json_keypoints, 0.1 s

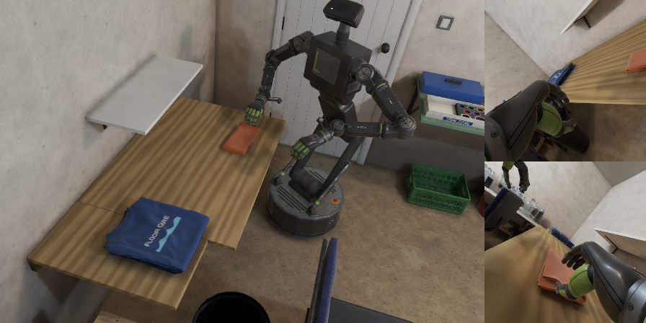R 407 -161 52, 54 32 -78, 67 40 63, 42, tips 15 18 124, 21 75 125, 4 75 125, -12 76 121, -27 78 109. L 479 240 138, 42 -11 -90, -87 23 -44, 36, tips 15 -21 124, 21 -72 125, 4 -72 125, -12 -73 122, -28 -75 109. Base. Camera 1653 1171 1327, -51 -57 -65, -78 62 7
{"right": {"points": [341.9, -199.8, 145.0, 385.9, -173.8, 32.1, 427.2, -148.7, 71.0], "thumb": [15.0, 18.2, 124.2], "index": [21.3, 75.2, 125.0], "middle": [4.0, 75.3, 125.3], "ring": [-12.4, 75.6, 121.4], "little": [-27.1, 78.1, 109.3]}, "left": {"points": [428.0, 253.8, 246.2, 454.5, 246.7, 126.1, 502.9, 233.7, 150.5], "thumb": [15.2, -21.3, 124.3], "index": [21.1, -72.2, 125.4], "middle": [3.9, -72.0, 125.2], "ring": [-12.3, -73.1, 122.0], "little": [-27.6, -74.6, 109.1]}, "base": [0.0, 0.0, 0.000]}

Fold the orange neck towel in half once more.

{"right": {"points": [344.7, -197.7, 142.7, 388.8, -171.8, 29.8, 430.0, -146.7, 68.6], "thumb": [15.2, 18.4, 124.3], "index": [21.3, 75.7, 125.0], "middle": [4.1, 76.0, 125.2], "ring": [-12.4, 76.1, 121.1], "little": [-27.1, 78.2, 109.3]}, "left": {"points": [428.1, 253.8, 246.2, 454.7, 246.6, 126.1, 502.9, 233.6, 150.4], "thumb": [15.1, -21.5, 124.3], "index": [21.2, -72.1, 125.4], "middle": [3.8, -72.5, 125.1], "little": [-27.5, -74.7, 109.1]}, "base": [-0.1, -0.1, 0.000]}
